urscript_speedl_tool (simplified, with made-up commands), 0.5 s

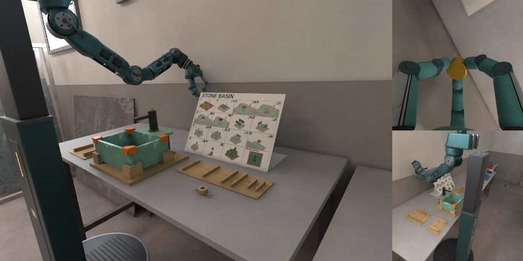R 7 136 1268, 22 97 -8, -96 23 18, 24, tips 0 -21 151, 17 10 151, -17 10 151. Base. Camera 383, -2 26 96, 100 7 0

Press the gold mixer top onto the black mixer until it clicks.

speedl(in_tool([0.002, -0.013, -0.056, 0.00, 0.00, 0.00]), a=5)
rq_move(185)
set_thumb([0.000, 0.002, -0.002])
set_index([0.000, 0.000, 0.000])
set_middle([0.000, 0.000, 0.000])
set_base([0.000, 0.000, 0.000])
